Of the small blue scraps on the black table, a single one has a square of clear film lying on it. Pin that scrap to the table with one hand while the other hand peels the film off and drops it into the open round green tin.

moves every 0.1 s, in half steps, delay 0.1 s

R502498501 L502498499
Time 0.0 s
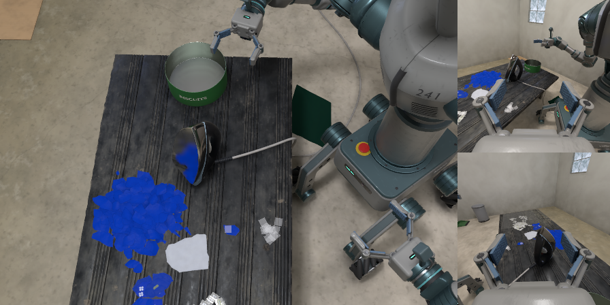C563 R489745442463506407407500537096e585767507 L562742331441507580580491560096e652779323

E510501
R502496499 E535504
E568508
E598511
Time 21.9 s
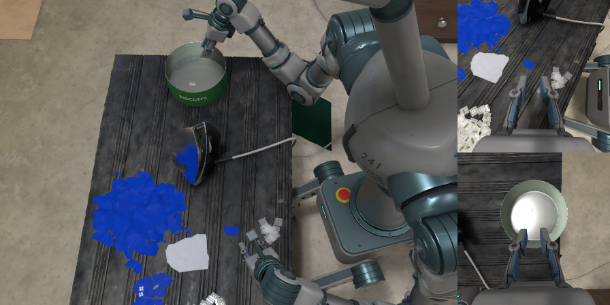C563 R468786481461592502504500600024e543786445 L500804335470571564591500542024e591786283

done
